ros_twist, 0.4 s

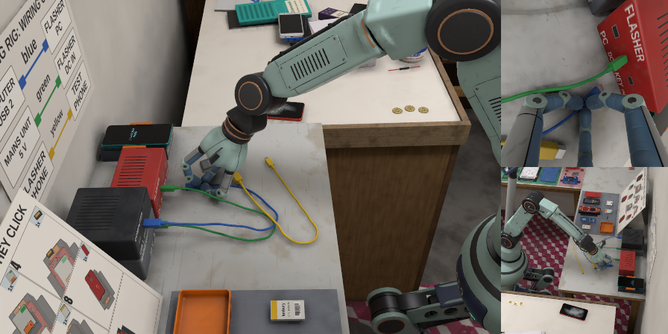R 585 -146 805, 53 0 -85, 42 -87 26, 8, tips 0 -11 132, 10 6 132, -10 8 132. Camera 497 613 1535, -1 -74 -67, -100 7 -5

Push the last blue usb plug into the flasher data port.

twist: {linear: {x: 0.002, y: 0.000, z: 0.000}, angular: {x: 0.00, y: 0.00, z: 0.00}}
gripper: {position: 0.000}
thumb: {thumb_x: 0.000, thumb_y: 0.006, thumb_z: 0.001}
index: {index_x: -0.001, index_y: 0.001, index_z: 0.001}
middle: {middle_x: 0.013, middle_y: -0.007, middle_z: 0.001}
